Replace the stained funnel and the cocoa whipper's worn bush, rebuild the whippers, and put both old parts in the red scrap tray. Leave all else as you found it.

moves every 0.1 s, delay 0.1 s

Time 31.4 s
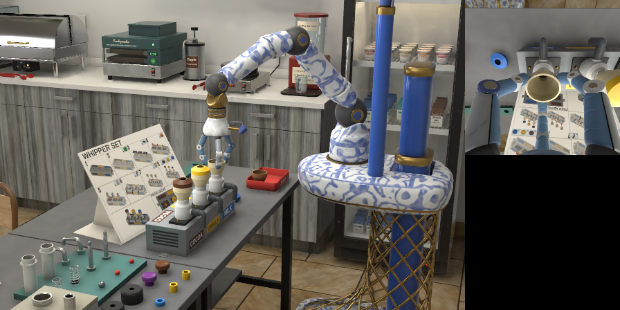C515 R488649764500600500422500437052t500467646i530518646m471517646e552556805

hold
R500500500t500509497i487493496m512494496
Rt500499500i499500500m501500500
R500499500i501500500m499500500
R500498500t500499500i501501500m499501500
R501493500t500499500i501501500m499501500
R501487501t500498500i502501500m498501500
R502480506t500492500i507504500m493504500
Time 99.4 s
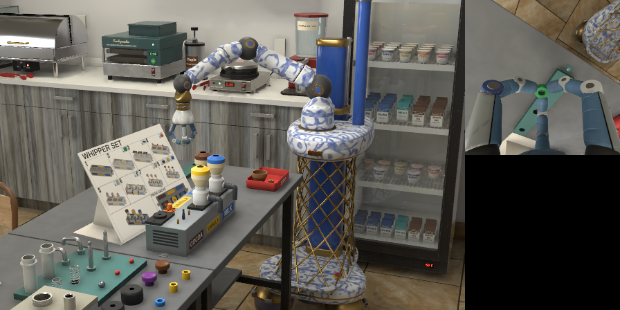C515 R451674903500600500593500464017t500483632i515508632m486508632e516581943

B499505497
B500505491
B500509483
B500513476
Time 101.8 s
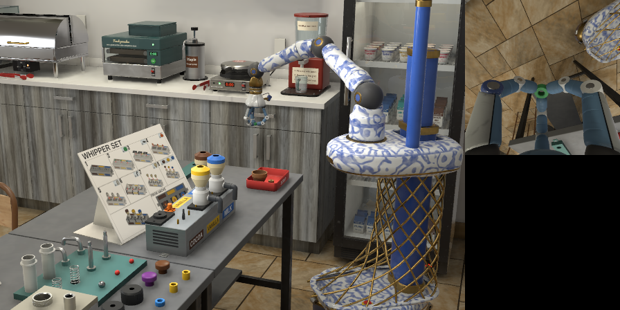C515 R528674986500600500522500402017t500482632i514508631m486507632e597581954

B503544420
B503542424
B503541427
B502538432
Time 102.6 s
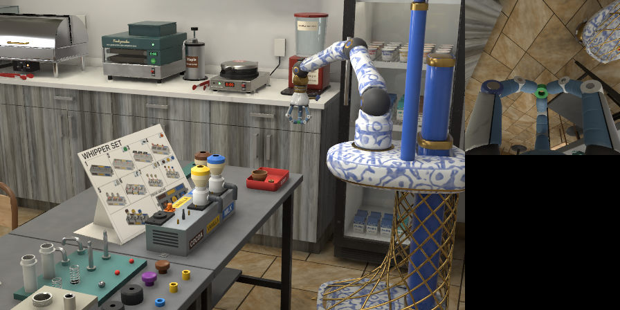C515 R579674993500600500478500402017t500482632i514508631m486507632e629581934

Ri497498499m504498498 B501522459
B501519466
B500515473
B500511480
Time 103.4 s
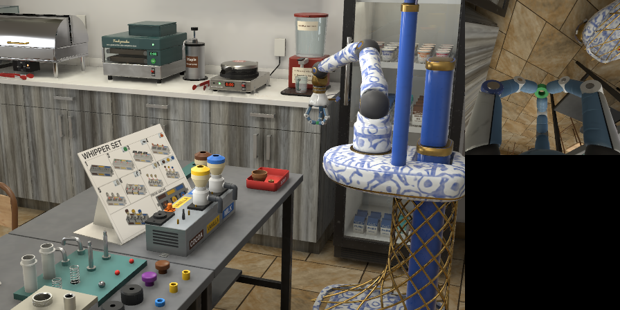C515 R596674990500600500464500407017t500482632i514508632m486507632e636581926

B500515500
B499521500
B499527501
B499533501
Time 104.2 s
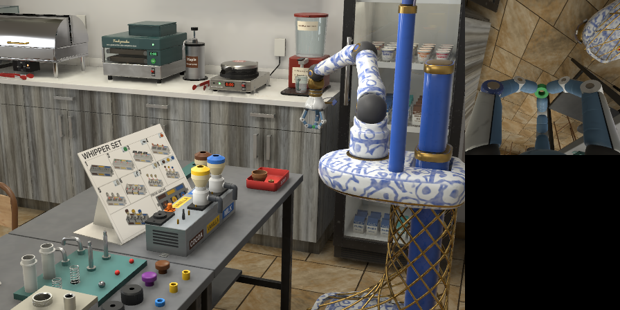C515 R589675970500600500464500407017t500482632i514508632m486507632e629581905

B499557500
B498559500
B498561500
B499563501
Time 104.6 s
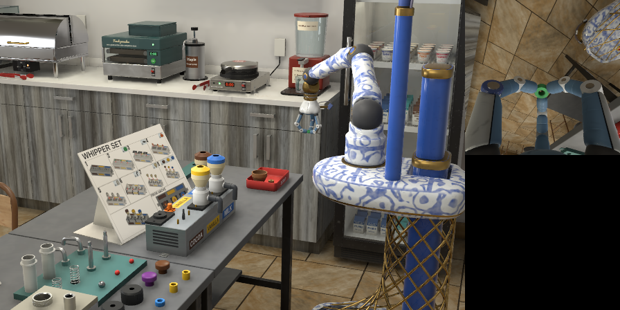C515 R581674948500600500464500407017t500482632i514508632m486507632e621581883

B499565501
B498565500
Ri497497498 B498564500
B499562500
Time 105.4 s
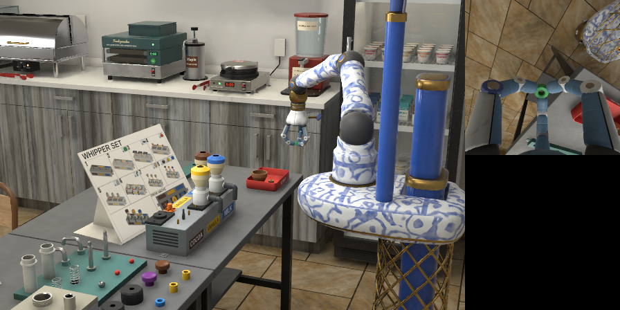C515 R563674899500600500464500407017t500482632i514507632m486507632e603581835

B499546500
B499540500
B499535500
B499528500
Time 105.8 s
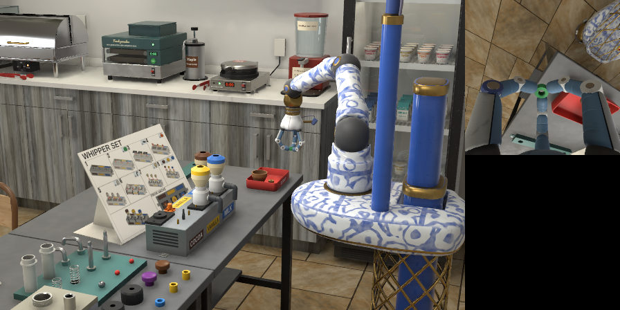C515 R556674881500600500465500407017t500482632i514507632m486507632e597581816

Rm502498499 B499522500
B500516500
B500509500
hold
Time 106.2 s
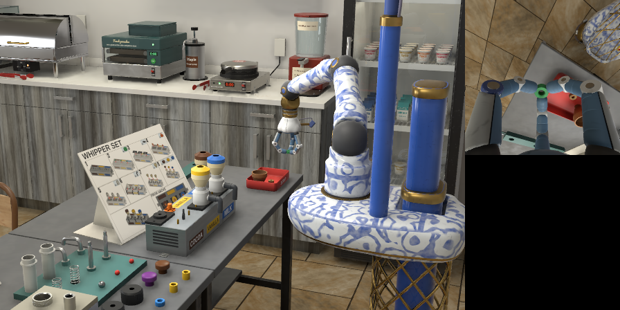C515 R553674871500600500465500406017t500482632i514507632m486507632e593581807

hold
hold
hold
hold
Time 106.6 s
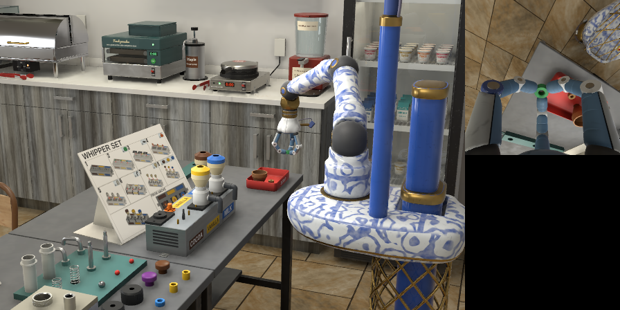C515 R553674871500600500465500406017t500482632i514507632m486507632e593581806

hold
R499494499
R498488497500499500500
R495479489500498500500
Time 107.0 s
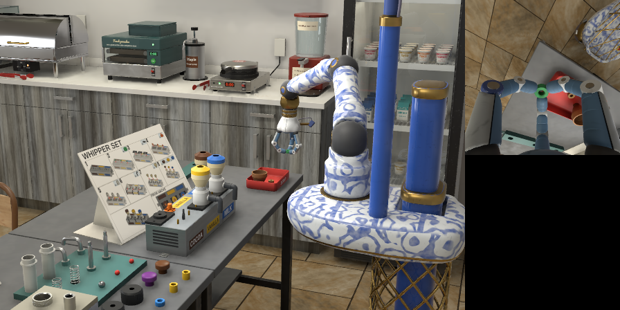C515 R553673871500600500465500406017t500482632i514507632m486507632e593580806

R490474480500497500500
R483473468500496500500
R477476459500496500500
R474480453499496500500
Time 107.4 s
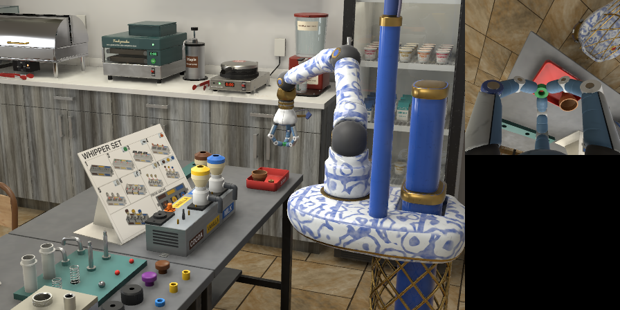C515 R548663861500600501469501405017t500482632i514507632m486507632e593571800

R473484451499495500500
R473488451499495500500
R473489451499495500500e493480479
R472489450499495500500e493482480
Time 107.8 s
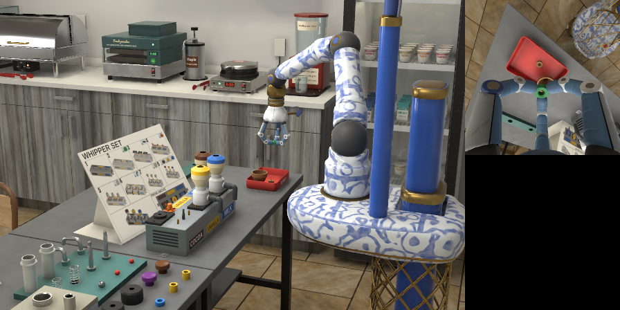C515 R537656840500600501475501403017t500482632i514507632m486507632e590559790

R473489451499496500500
R473489450499496500500
R473489450498495500500
R472489450498495500500
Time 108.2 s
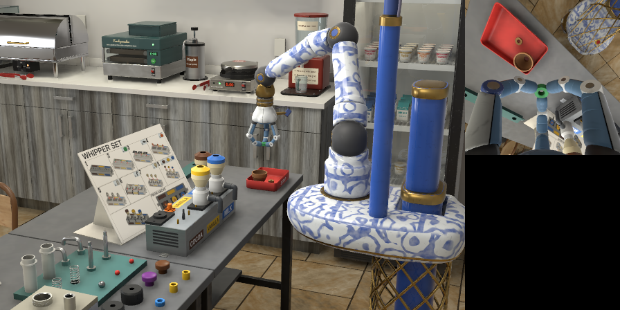C515 R526652819500600501481501402017t500482632i514507632m486507632e587551780

R473489451499496500500
R473489451499496500500
R473489450499495500500
R473489451499495500500i496498497m503497498
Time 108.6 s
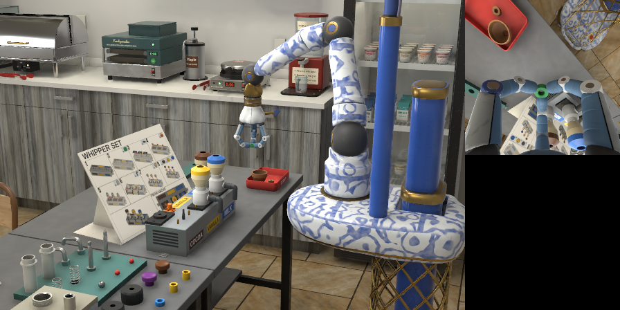C515 R515647799500600501488501401017t500482632i514507632m486507632e581545770

R473489451499495500500
R473489450499496500500e489497489
R473489450499496501500
R473489451499496501500
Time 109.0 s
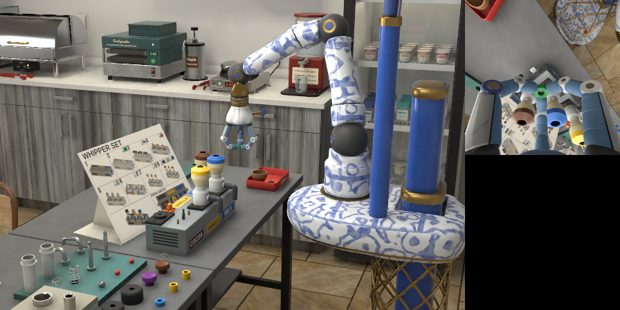C515 R504642778500600501494501400017t500482632i514507631m485507632e576543763

R474489451499495500500
R473489451499495500500
R474489452499496500500
R474489452499496501500
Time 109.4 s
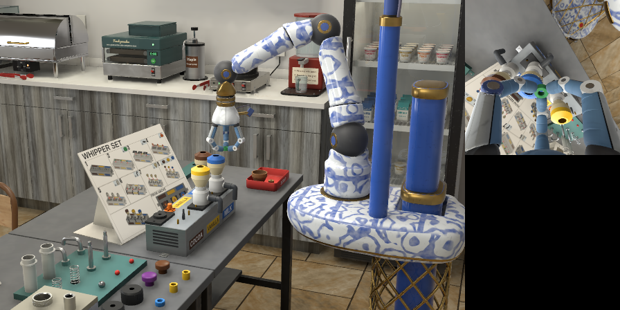C515 R493638757500600500501500400017t500482632i514507631m485507632e569543760

R473489451499495501500
R473489450499495500500
R473489450499496500500
R473490451499496501500
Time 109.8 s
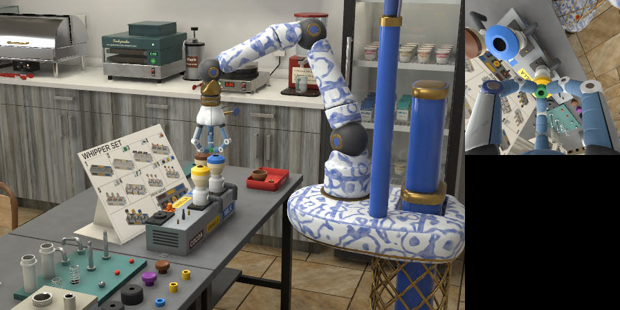C515 R483633736501600500507500400017t500482632i514507631m485507632e559545758

R474492451500496501500e466514492
R475497453500496501500i498498499
R476503456499496501500
R482511467499496501500
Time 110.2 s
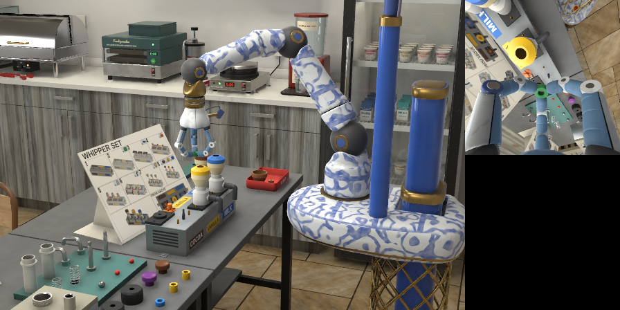C515 R472631716501600500513500401017t500482632i514507632m485507632e544551754

R488517478
R494516489500498501500
R498511496
hold
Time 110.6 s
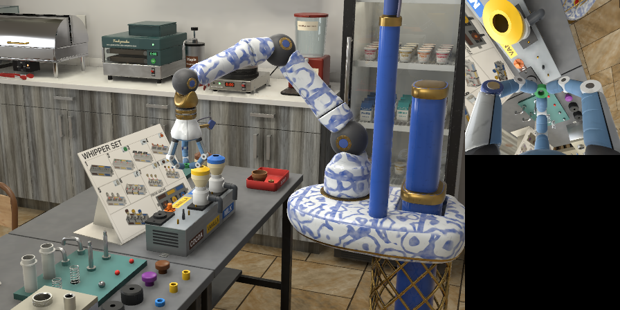C515 R467637707500600500517500401017t500482632i514507632m485507632e535557750

R500501500
R500500500
hold
hold
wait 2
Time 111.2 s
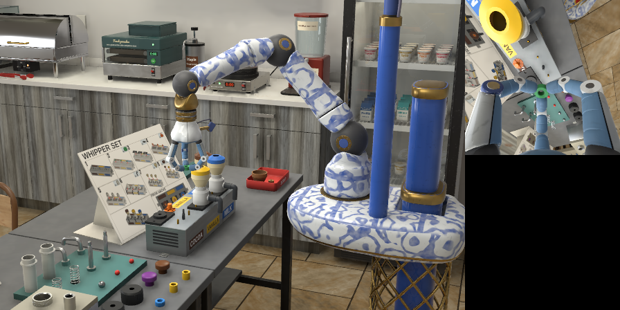C515 R467638707500600500517500401017t500482632i514507632m485507632e535557750

R500505500
R499511499m504498498
R497522498
R496531497499500500500
R496539496
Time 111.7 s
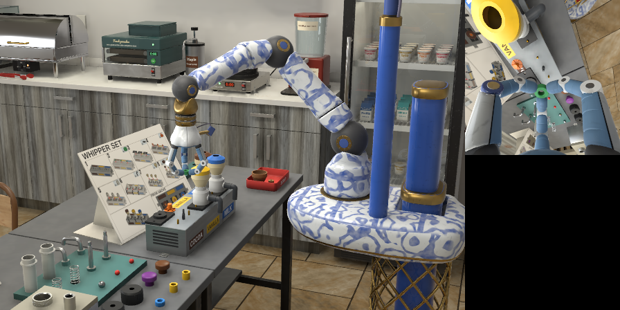C515 R467643707500600500517500401017t500482632i514507632m486507632e533558750

R496542496
R496537496
R497530497
R498519498
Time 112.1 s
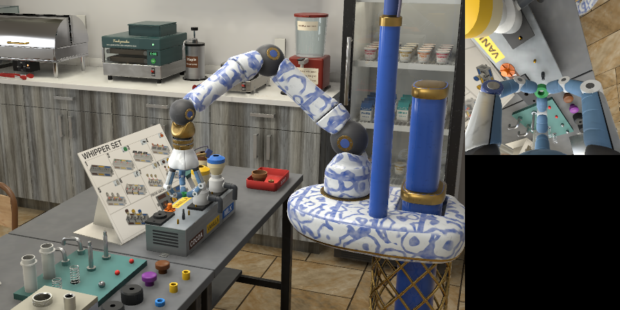C515 R465660705501600500517500401017t500482632i514507632m486507632e526565750

R499512499
R500505500
hold
hold
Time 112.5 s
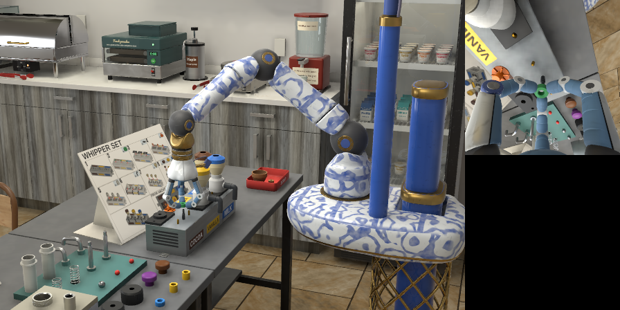C515 R465666705500600500517500401017t500482632i514507632m486507632e524567749

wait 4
R500501500
R500502499
R500504499e497504502
R500505499
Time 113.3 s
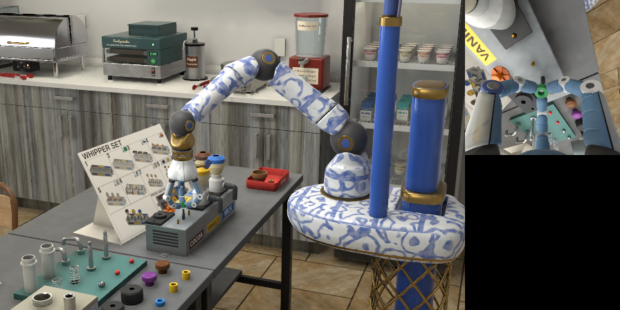C515 R465666705500600500517500401017t500482632i514507632m486507632e524568749

R501506500
R501505500
R500505500
R500505500
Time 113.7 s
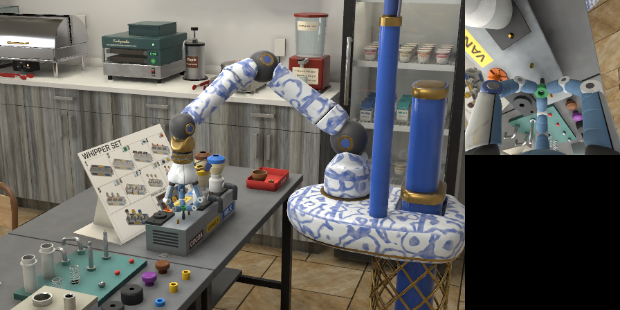C515 R465668704500600500517500401017t500482632i514507632m486507632e523569750

R500505500
R500505500
R500506500
R500506500
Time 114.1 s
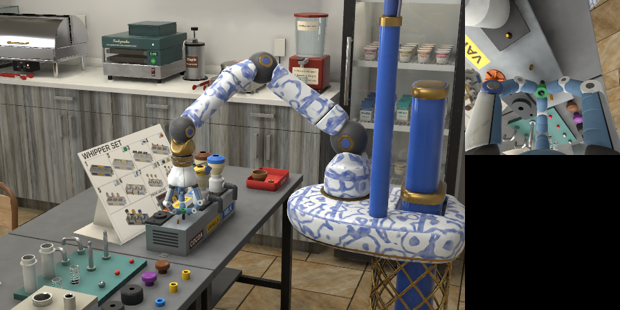C515 R465671704500600500517500401017t500482632i514507632m486507632e522570750

R500505500
R500505500
R500506500
R500506501
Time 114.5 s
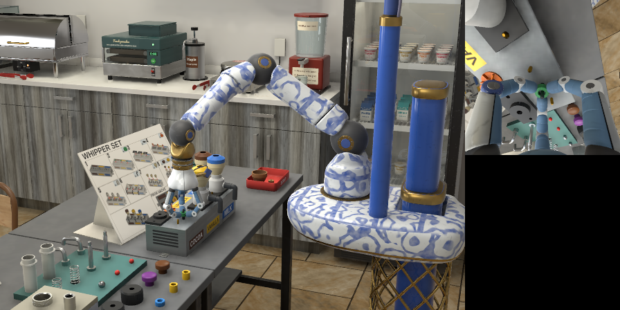C515 R465673704500600500517500401017t500482632i514507632m486507632e521571750

R500505501
R500505501
R500504501
hold
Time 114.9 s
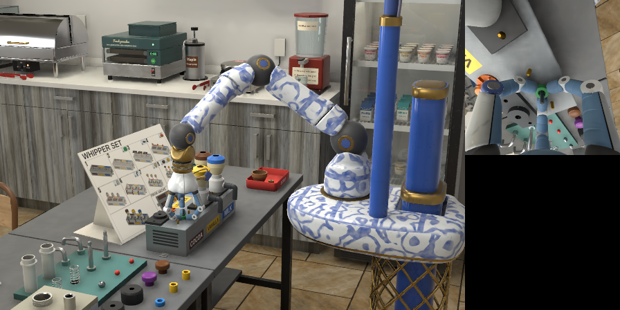C515 R465675704500600500517500401017t500482632i515507632m486508632e520572749

R500500500
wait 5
Rm502498499
R500499500t500501500i499499500m501499500
R500498500t500499500i501500500m499500500
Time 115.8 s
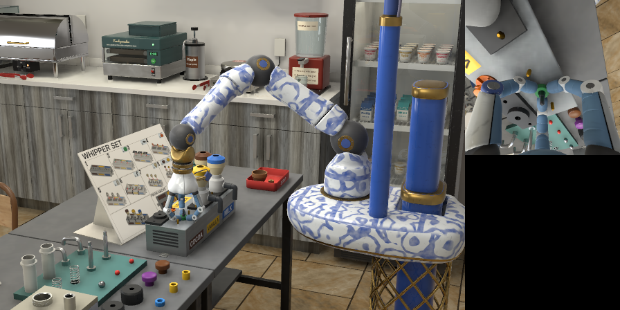C515 R465675704500600500517500401017t500483632i515507632m486508632e520572749

R500497500t500498500i501501500m499501500
R500492500t500498499i502501499m498501499
R500486501t500497500i502501500m498501500
R499478500t500494500i505503500m494504500
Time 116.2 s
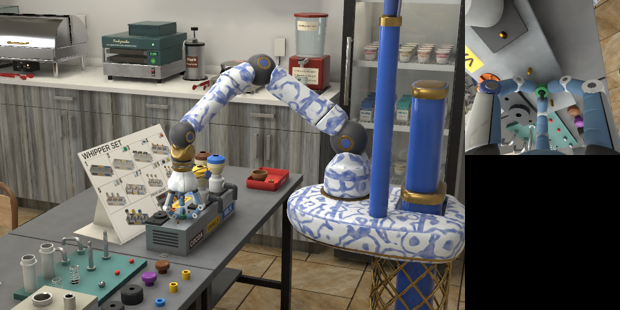C515 R465673704500600500517500401021t500480632i516508632m485509632e521571749

R496473500t500490501i509506500m490506500
R485478500
R473487500500501500500t500496500
R467498500
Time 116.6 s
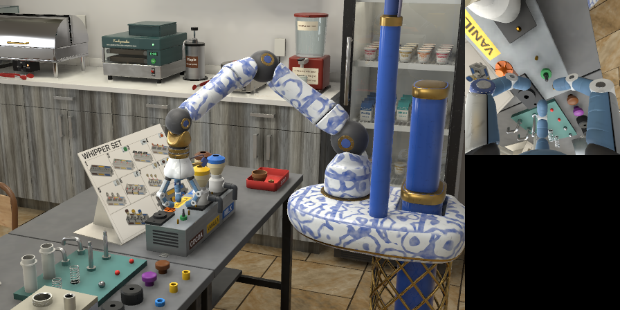C515 R461664704500600500517500401041t500471633i524514632m476514632e523569749

R468503500501501500500
R476505501
R485504500
R493502500
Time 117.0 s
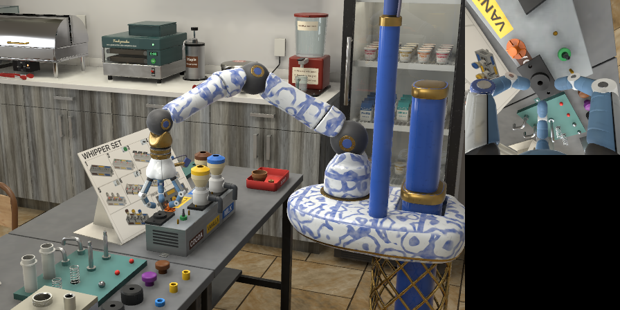C515 R449665704501600500516500401043t500470633i525514632m474515632e516577745

hold
hold
hold
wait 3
R500504501
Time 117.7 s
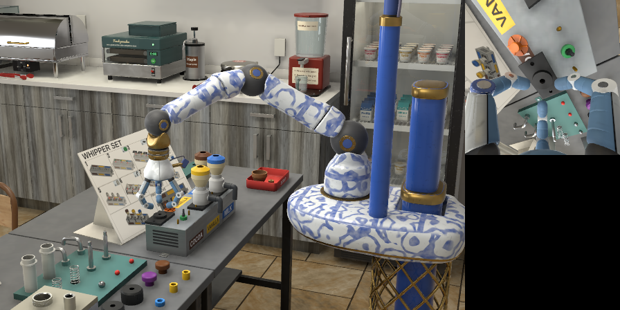C515 R448665704500600500516500401043t500470633i526514632m474515632e515578744

R500509501
R500515501499501500500
R500518500
R500516500
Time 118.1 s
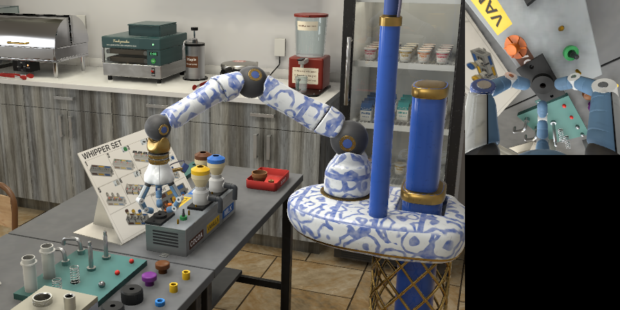C515 R448670705500600500515500401043t500470633i526514632m474515632e514580745

R500510500
R500505501
hold
Ri501501501
